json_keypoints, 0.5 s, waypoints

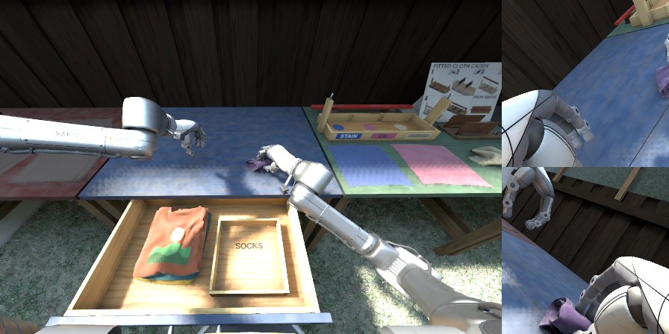R 617 -49 841, 48 37 -79, 68 41 61, 23, tips 15 31 135, 25 70 136, 6 70 136, -11 71 131. L 622 201 908, 10 -4 -99, -93 36 -10, 35, tips 14 -25 135, 25 -76 136, 6 -76 135, -12 -77 132. Base. Head 0 45. Camera 136 1 1302, 70 0 -71, 0 -100 0
{"right": {"points": [559.8, -94.3, 936.8, 602.5, -58.3, 828.4, 632.0, -40.4, 854.6], "thumb": [15.3, 30.9, 134.7], "index": [25.0, 70.4, 135.7], "middle": [6.3, 70.4, 135.6], "ring": [-11.4, 70.8, 131.3]}, "left": {"points": [610.9, 206.0, 1027.4, 596.9, 211.1, 905.2, 648.0, 191.3, 911.0], "thumb": [14.3, -25.0, 134.6], "index": [25.2, -76.3, 135.6], "middle": [6.4, -76.4, 135.3], "ring": [-11.8, -77.1, 131.5]}, "base": [0.0, 0.0, 0.000], "head": [0.002, 0.786]}

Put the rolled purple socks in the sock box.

{"right": {"points": [580.7, -81.4, 955.6, 586.2, -69.2, 833.0, 631.4, -40.1, 851.1], "thumb": [14.1, 23.6, 134.0], "index": [25.0, 77.5, 135.7], "middle": [6.3, 77.4, 135.6], "ring": [-11.5, 78.0, 131.5]}, "left": {"points": [610.8, 206.3, 1027.5, 596.7, 211.2, 905.3, 647.9, 191.4, 911.1], "thumb": [14.4, -24.8, 134.6]}, "head": [-0.001, 0.784]}
